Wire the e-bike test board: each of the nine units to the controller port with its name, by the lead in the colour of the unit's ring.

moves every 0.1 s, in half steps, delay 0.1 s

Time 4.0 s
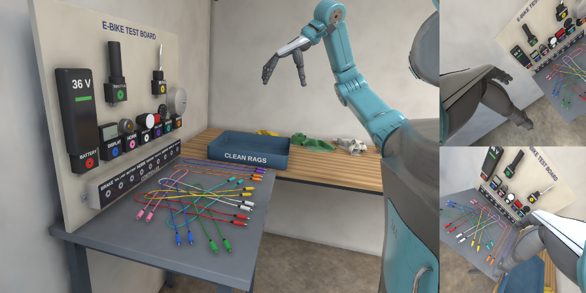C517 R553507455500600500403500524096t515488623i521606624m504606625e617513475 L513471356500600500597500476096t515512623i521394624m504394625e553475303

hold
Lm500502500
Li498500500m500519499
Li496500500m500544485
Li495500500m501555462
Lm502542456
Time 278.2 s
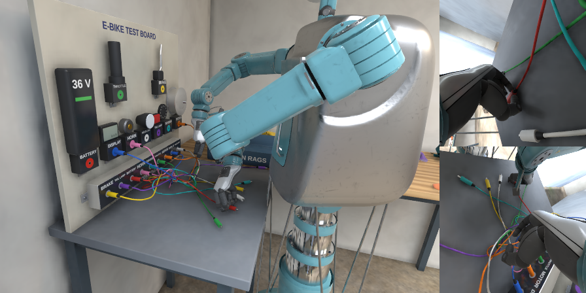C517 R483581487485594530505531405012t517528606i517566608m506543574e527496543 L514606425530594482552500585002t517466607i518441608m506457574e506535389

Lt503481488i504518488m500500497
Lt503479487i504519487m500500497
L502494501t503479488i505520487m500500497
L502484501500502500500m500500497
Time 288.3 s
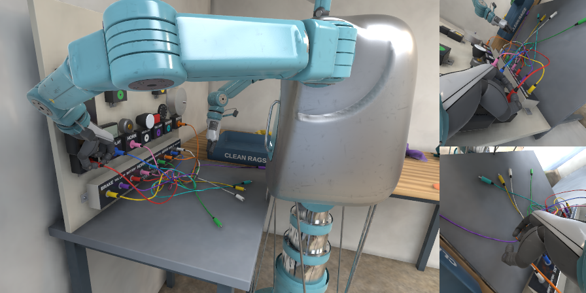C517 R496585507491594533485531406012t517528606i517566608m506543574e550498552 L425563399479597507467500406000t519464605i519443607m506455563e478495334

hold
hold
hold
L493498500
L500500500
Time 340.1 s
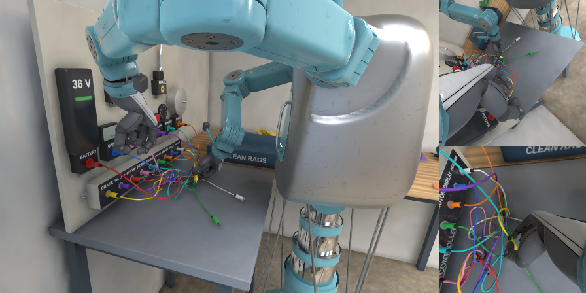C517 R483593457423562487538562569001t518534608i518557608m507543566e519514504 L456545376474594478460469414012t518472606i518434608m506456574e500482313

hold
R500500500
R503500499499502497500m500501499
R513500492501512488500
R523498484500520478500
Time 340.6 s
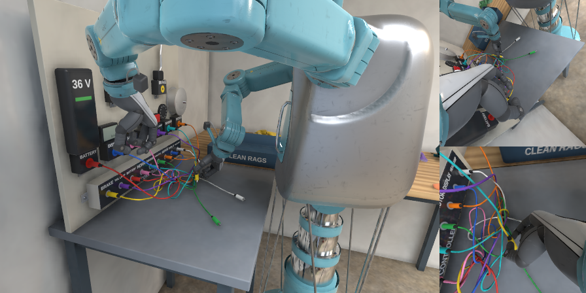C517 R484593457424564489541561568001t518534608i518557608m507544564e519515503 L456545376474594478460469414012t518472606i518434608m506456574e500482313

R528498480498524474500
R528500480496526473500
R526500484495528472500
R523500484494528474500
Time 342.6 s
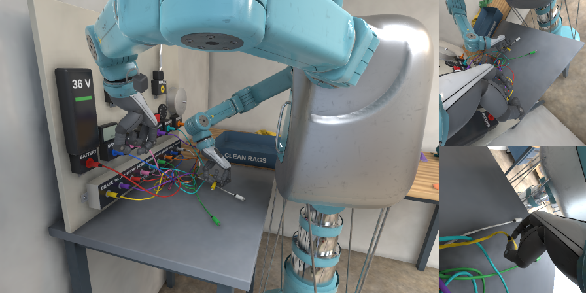C517 R501597447481596481594513468002t518534608i518557608m507544563e531531512 L456545376474594478460469414012t518472606i518434608m506456574e500482313

R498508503475530498500
R499510502477528499500
R499516502478526500500
R499524502480524501500
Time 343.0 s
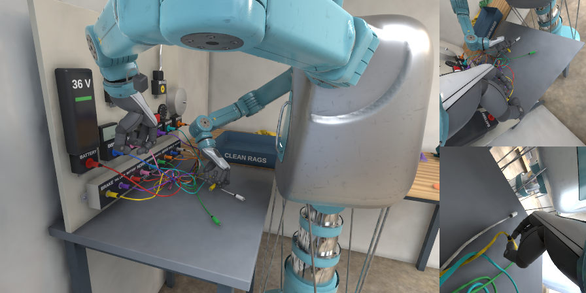C517 R500599447477592469585504448002t518534608i518557608m507544563e539536518 L456545376474594478460469414012t518472606i518434608m506456574e500482313

R500528500487516501500
R500526500
R498520499
R500516500
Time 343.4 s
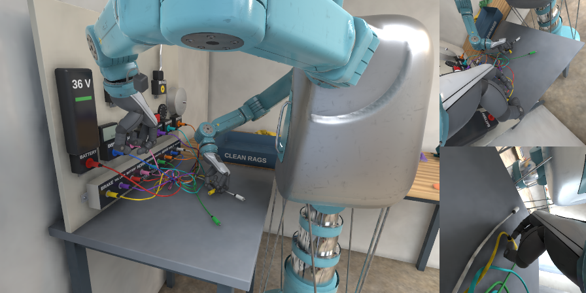C517 R500605447474590465580500440002t518534608i518557608m507544563e542539518 L456545376474594478460469414012t518472606i518434608m506456574e500482313

hold
hold
R500500500
R502494501
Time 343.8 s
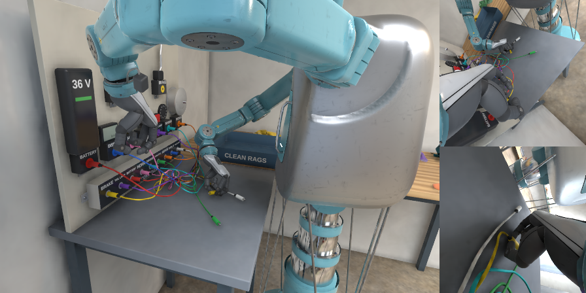C517 R500605447473590465580500440000t517536606i518557608m507544563e542539518 L456545376474594478460469414012t518472606i518434608m506456574e500482313

R500486500
R500482500t503521487i505479485m500501499
R500480500t503517490i504482488m500501498
R500478500t502513493i503485491
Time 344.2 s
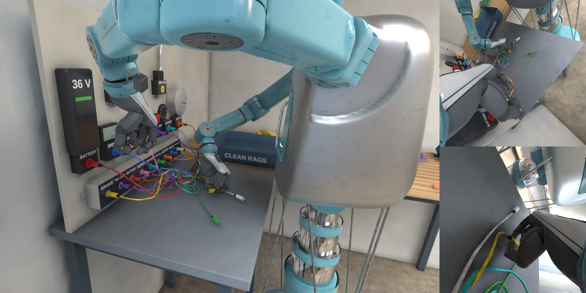C517 R500602447473590465580500440000t517536606i518557608m507545562e542538520 L456545376474594478460469414012t518472606i518434608m506456574e500482313

R500484500t502510495i503488493
hold
Rm500500501
hold
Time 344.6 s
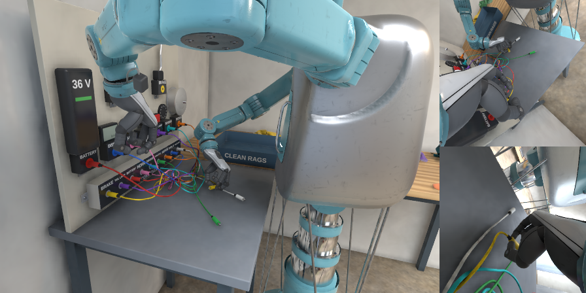C517 R500600447474590465580500440001t517535606i518557609m507545562e542537520 L456545376474594478460469414012t518472606i518434608m506456574e500482313

hold
hold
R498478503500508500500
R494456505500518500500
R492448509499526502500
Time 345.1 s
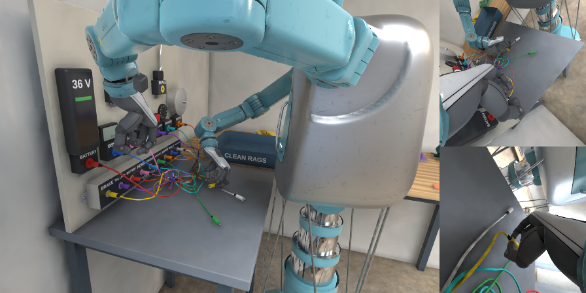C517 R499596448471590467576500435001t517535606i518557609m507545562e543536523 L456545376474594478460469414012t518472606i518434608m506456574e500482313

R492454512499532502500
R488454514497536501500
R483450518497538501500
R479444524499538502500e516470537
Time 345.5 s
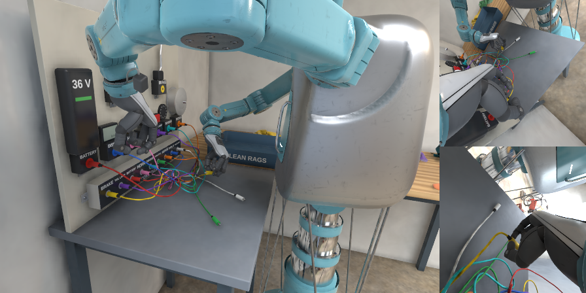C517 R496584452462589476554500416001t517535606i518557609m507545562e547532531 L456545376474594478460469414012t518472606i518434608m506456574e500482313

R475438529499536502500
R471430536499534502500
R466424540499532502500
R464422543499530502500
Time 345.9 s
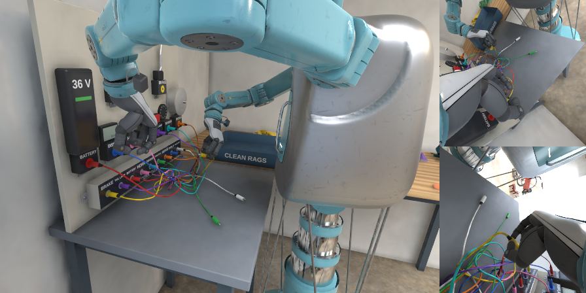C517 R490570459456588484534500406001t517535606i518557609m507545562e550524538 L456545376474594478460469414012t518472606i518434608m506456574e500482313

R462422542499528502500
R462420542499528502500t502513493i503486490
R462420545500528500500t503515492i504484489
R464420543500526500500t503517490i504482487
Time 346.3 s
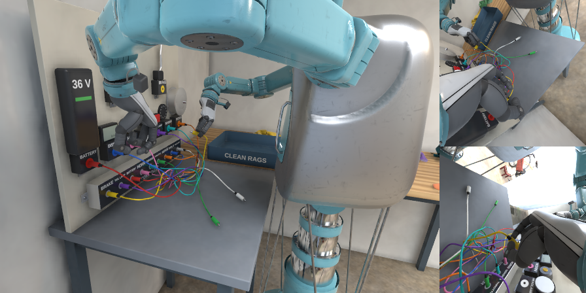C517 R481554469453588493514500401001t517535606i518557608m507545562e551517542 L456545376474594478460469414012t518472606i518434608m506456574e500482313

R464420543501526503500t503519488i505480485
R461420544501528503500t503522486i505479483
R461422544502528501500t503523485i505478482
R461422544499528502500
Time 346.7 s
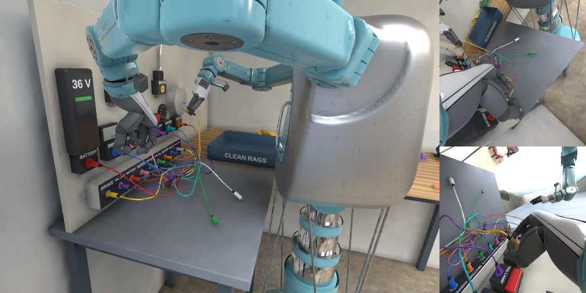C517 R473537478452587503494500400000t518535606i519556608m507545562e549508544 L456545376474594478460469414012t518472606i518434608m506456574e500482313

R466426540499526502500t503522486
R480452525502516501500
R493482507
hold
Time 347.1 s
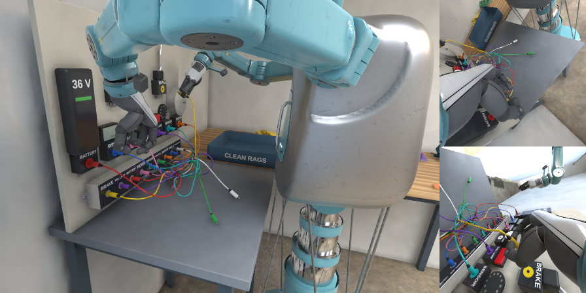C517 R469526484452587509482500402000t518535606i519556608m507545562e548504544 L456545376474594478460469414012t518472606i518434608m506456574e500482313

R500500500500500500500
hold
hold
R480478515497510493500e487482494
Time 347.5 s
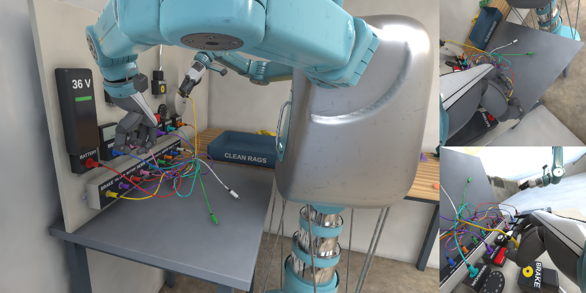C517 R469526484452587509481500402000t518535606i519556608m507545562e548504544 L456545376474594478460469414012t518472606i518434608m506456574e500482313

R461460529496518485500e471466485
R456468526495516475500
R459492518494508469500
R467506509491504470500
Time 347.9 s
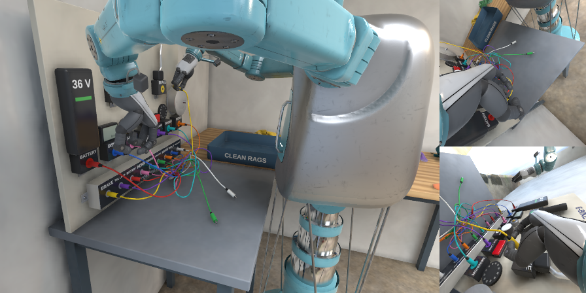C517 R461521489468594510472501404000t518535606i519556608m507545562e540498539 L456545376474594478460469414012t518472606i518434608m506456574e500482313

R475512505492502476500
R487508501497502486500
hold
R500500500500500500500
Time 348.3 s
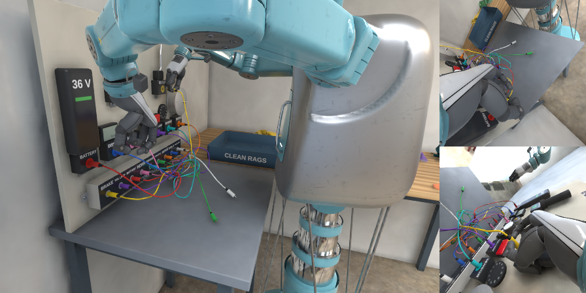C517 R458523489479598507471501404000t518535606i519556608m507545562e535497535 L456545376474594478460469414012t518472606i518434608m506456574e500482313

hold
hold
R493500500500498500500
R488502499
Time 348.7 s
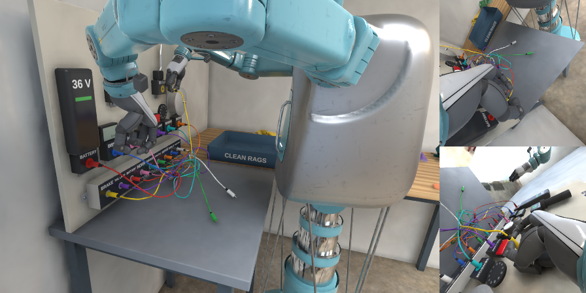C517 R457523489479597507471501404000t518535606i519556608m507545562e534497534 L456545376474594478460469414012t518472606i518434608m506456574e500482313

R487502501500498500500
R489500502
R492498502
R493498503
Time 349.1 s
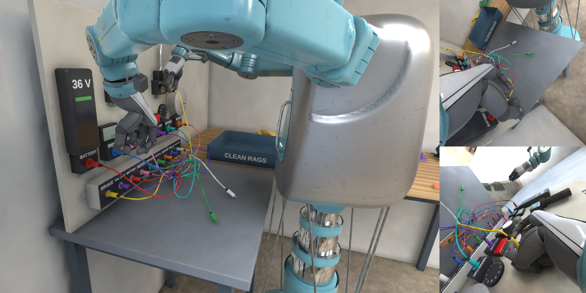C517 R455523490479597507472500404000t518535606i519556608m507545562e533496533 L456545376474594478460469414012t518472606i518434608m506456574e500482313

R495498504
R493494503
R493492503
R493490503
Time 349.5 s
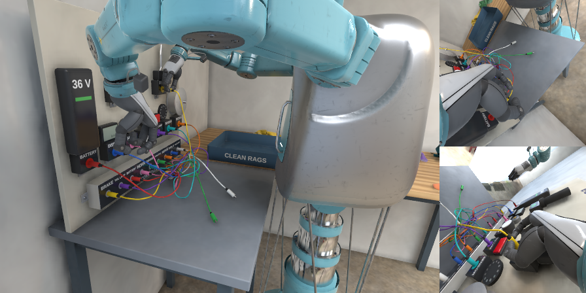C517 R454523490479598507473501404000t519535606i519556608m507545562e532496532 L457545376474594478460469414012t518472606i518434608m506456574e500482313

hold
R495494504t502522487i505478481
hold
hold
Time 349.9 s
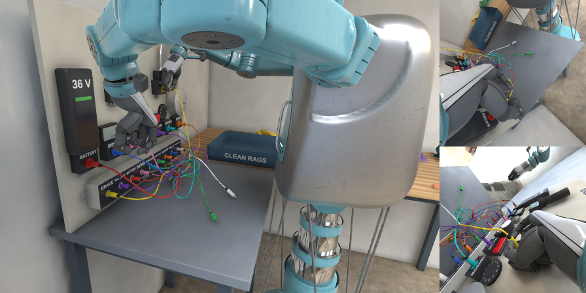C517 R454522490479598507473501404000t519535606i519556608m507545562e532496532 L457545376474594478460469414012t518472606i518434608m506456574e500482313

hold
hold
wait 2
R496498507
R494498508
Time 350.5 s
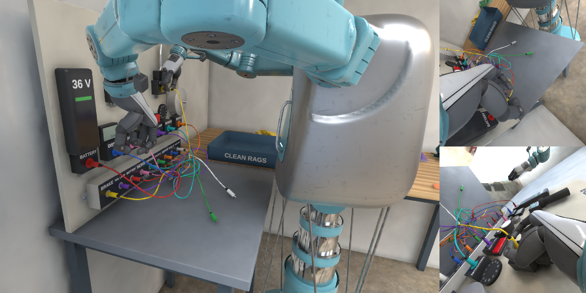C517 R454522490479598507473501404000t519535606i519556608m507545562e532496532 L457545376474594478460469414012t518472606i518434608m506456574e500482313

R492498509
R487496508
R481494514
R478494519
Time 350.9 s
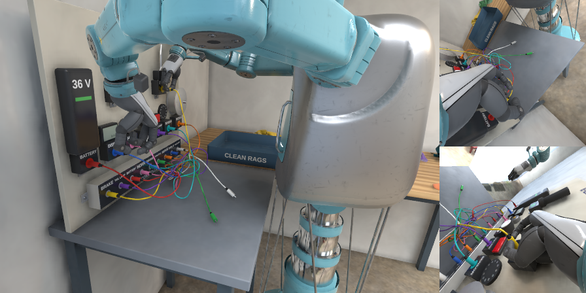C517 R453522490479598506473501404000t520536606i519557608m507545562e531495531 L457545376474594478460469414012t518472606i518434608m506456574e500482313

Rt501522484i505478483
R485496514
hold
hold
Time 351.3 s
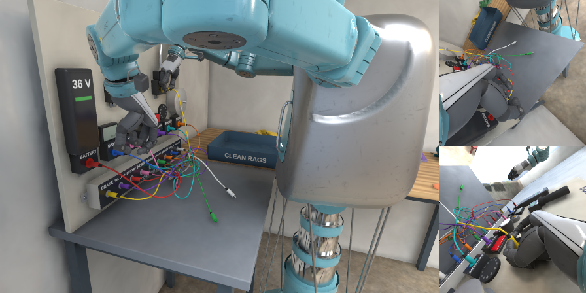C517 R452522491479598506474501404000t520536606i519557609m507545562e530495530 L457545376474594478460469414012t518472606i518434608m506456574e500482313

R494496505
R502498501
R503500499
R503500499
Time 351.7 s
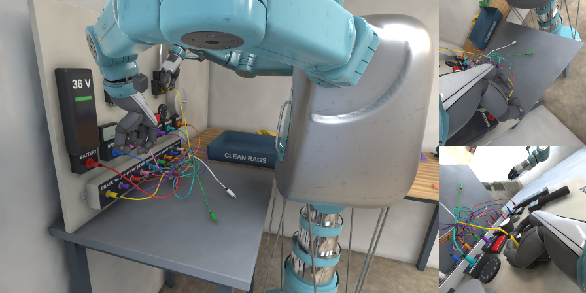C517 R453523491479597507473501404000t519536606i518557609m507545562e531495531 L456545376474594478460469414012t518472606i518434608m506456574e500482313

hold
Rt502517489i504482488
R499498502t500506497i501493497
Rt500499500i500501500
Rt500499500
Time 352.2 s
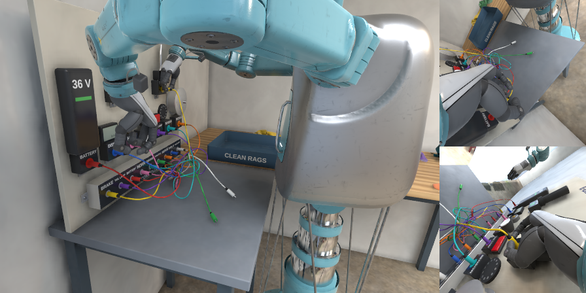C517 R453522491479598507472501404002t518535606i518557609m507545562e531495531 L457545376474594478460469414012t518472606i518434608m506456574e500482313

Rt500498500i500502500
Rt500498500i500502499
Rt500494500i499506499m500499502
Rt499493501i499509499m500499506
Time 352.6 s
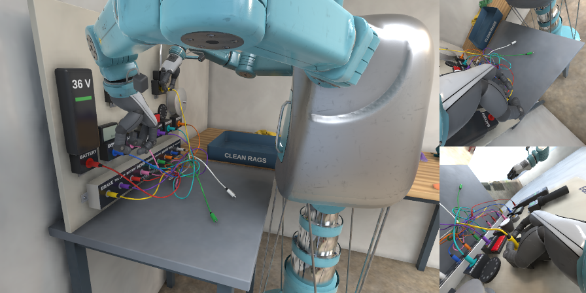C517 R453522491479597507472501404006t518532606i518561608m507545563e531495531 L456545376474594478460469414012t518472606i518434608m506456574e500482313

Rt499496500i499506499
R501500498i500502500m500500506
R503498499m500500506 L501500503500498500500
R511484498i500499500 L507504514503484499500
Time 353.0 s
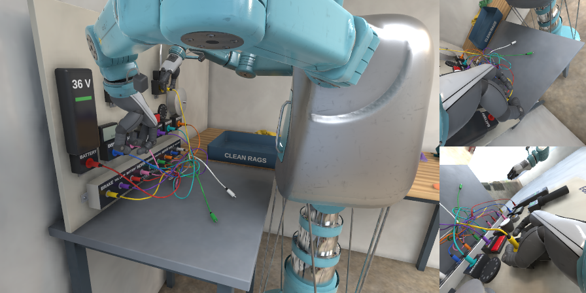C517 R453522491479597507472501404013t518528606i517567608m507544570e531495531 L456545376474594478460469414012t518472606i518434608m506456574e500482313

R523472494m499500504 L514508526504470501500
R542472492499506497500 L519512532506462499500
R557482490500514493500 L519512532506460499500
R569508494498522489500 L519512532504462501500
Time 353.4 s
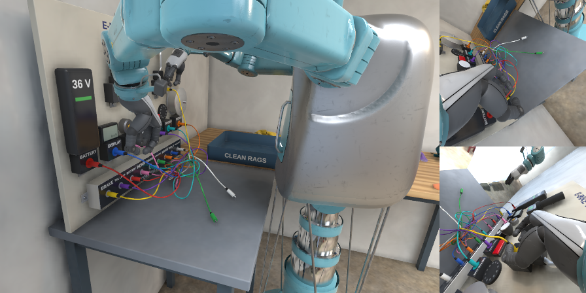C517 R461517489481598508468501405012t517528606i517566608m506544574e536494536 L460548382481595475483472405012t518472606i518434608m506456574e499483313

R577534497497528486500 L519512532504462501500
R578550500497532483500 L521514533504462501500
R573552499495532482500 L521514533504462501500
R569558501494532484500 L521514533504460501500e487490513
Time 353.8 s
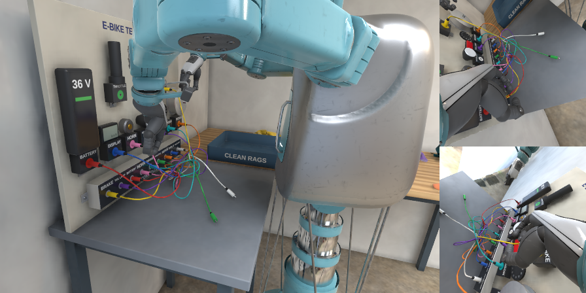C517 R478526489494599509448504415012t517528606i517566608m506544574e547498545 L465550389487596473510475404012t518472606i518434608m506456574e498483314

R562558501495530487500 L520512531503462502500
R543544498495522489500e527564504 L516508523503472502500
R524528497497512493500e499616470 L510508514502482501500
R514520497499508494500e484648438 L504506508503488499500
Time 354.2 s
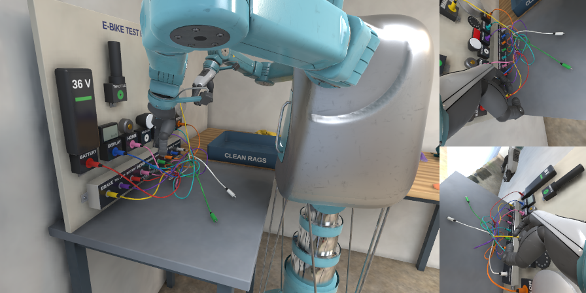C517 R488536489502600506434506425012t517528606i517566608m506544574e554512545 L468553395492596473532477408012t518472606i518434608m506456574e496482317

R515522506499510494500e489632430 L504504508503490499500
R518524510497512493500e502588448 L506504509502490501500
R515522506498510496500e506558463 L508504510500490500500
R516524501498510496500e505556460 L507506512502486501500
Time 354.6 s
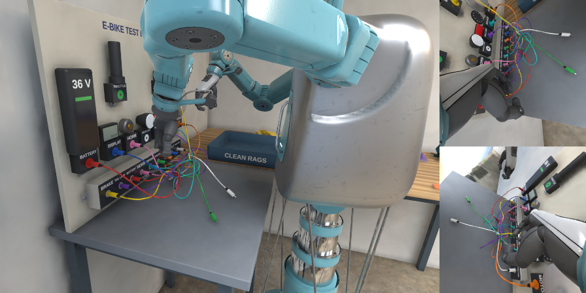C517 R491540490506600503429506430012t517528606i517566608m506544574e554533534 L469554396493596474538478410012t518472606i518434608m506456574e494482319

R528544502496518492500e520580439 L512510518502478501500
R540566505493528488500e542594424 L521514526502468504500
R544582510492532487500e561586428 L525518531502462504500
R541588511492532487500e571568442 L526518532503462502500
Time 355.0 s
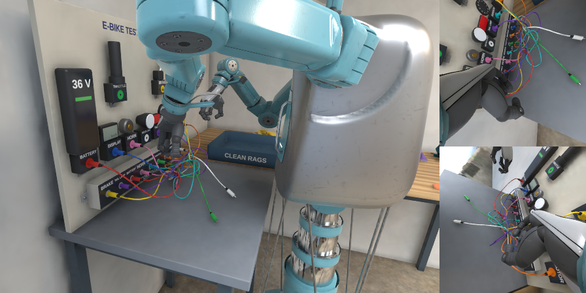C517 R499553491513599496418508443012t517528606i517566608m506544574e562551520 L473556401497596474556480420012t518472606i518434608m506456574e490483324

R534588511492532487500e573552453 L525518531503462502500
R528582509492530490500e570540461 L525518531502460504500
R522568507493524493500e559526470 L525520531502460504500
R514548507493516496500e542516480 L526520532502462504500
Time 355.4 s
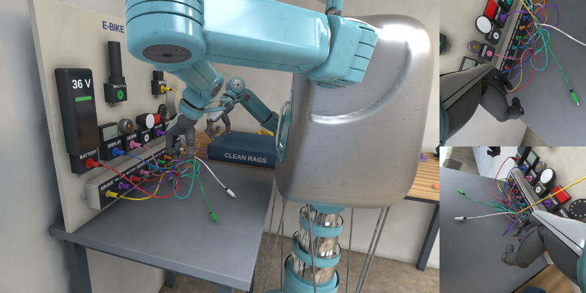C517 R505570492519597486409512461012t517528606i517566608m506544574e577560512 L479560408502597475577483439012t518472606i518434608m506456574e483486336

R507526504 L526522532502462504500
R502508501500502500500 L526522532501460506500
R500500500 L527522531499460504500
L527522531501462503500
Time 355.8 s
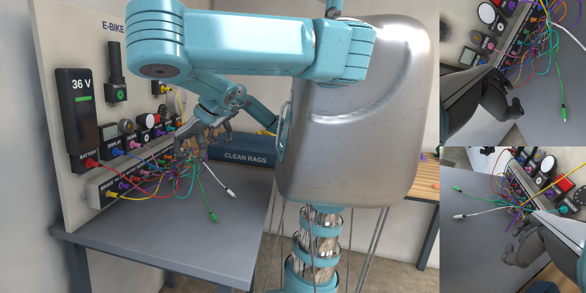C517 R506573493519597485407512464012t517528606i517566608m506544574e580560510 L485565415506597477592486463012t518472606i518434608m506456574e479492352

L529524529501462503500
L530524530499462504500
L529524532499462504500e502536576
L530526530499462504500e505522578
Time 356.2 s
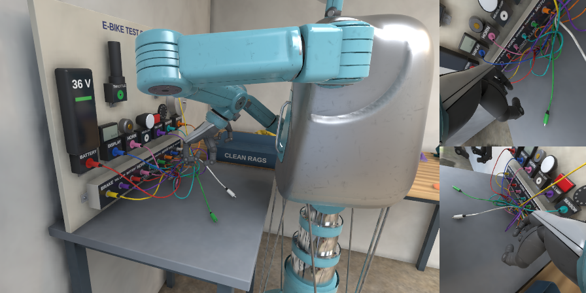C517 R506573493519597485407512464012t517528606i517566608m506544574e580560511 L491570422509597479599489491012t518472606i518434608m506456574e478500367

L530526530499462504500e509514579
L530526530499462504500e514524572
L530526530498460503500e517530567
L533528530498460503500e520522567
